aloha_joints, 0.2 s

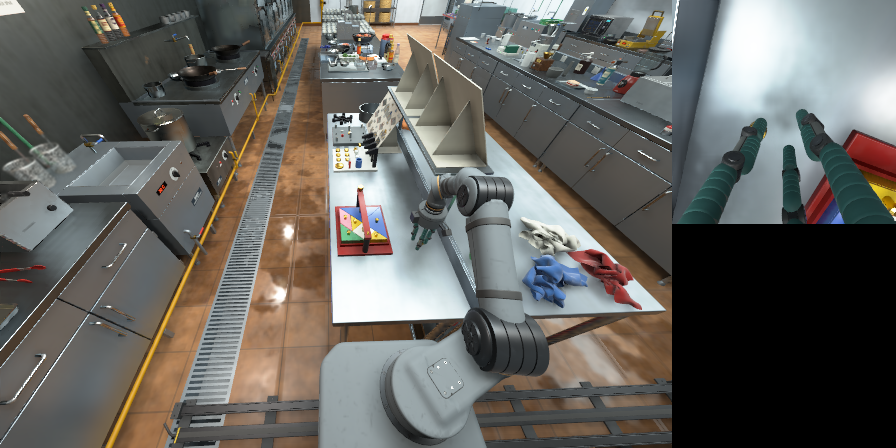R joints 66 -59 59 73 -16 56 -86, 582 -203 876, 0 -2 -100, -91 42 -1, 44. Torso joints 807. Base. Camera 19 166 1639, 66 -2 -75, -3 -100 0
[1.148, -1.028, 1.030, 1.277, -0.280, 0.971, -1.503, 0.34, 0.807, 0.000, 0.000, 0.000]

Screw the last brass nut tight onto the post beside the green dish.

[1.065, -0.889, 1.078, 1.159, -0.317, 1.035, -1.735, 0.34, 0.807, 0.000, 0.000, 0.000]
